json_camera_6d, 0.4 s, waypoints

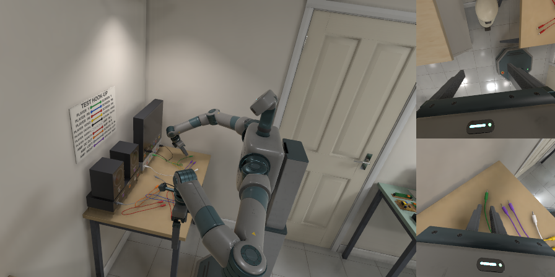R -184 119 2040, 34 65 68, 55 45 -71, 24. L -114 372 1003, -13 88 46, 16 -44 88, 128. Base. Camera 1918, 13 -88 -46
{"right": {"position": [-0.184, 0.119, 2.040], "rotation": [0.763, -0.614, 0.202, 0.548, 0.449, -0.706], "gripper": 0.024}, "left": {"position": [-0.114, 0.372, 1.003], "rotation": [-0.979, -0.186, 0.082, 0.158, -0.440, 0.884], "gripper": 0.128}, "base": [0.000, 0.000, 0.000]}

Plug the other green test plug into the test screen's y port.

{"right": {"position": [-0.149, 0.129, 2.075], "rotation": [0.782, -0.598, 0.175, 0.511, 0.454, -0.730], "gripper": 0.024}, "left": {"position": [-0.113, 0.372, 1.003], "rotation": [-0.979, -0.186, 0.082, 0.158, -0.440, 0.884], "gripper": 0.128}, "base": [0.000, 0.000, 0.000]}
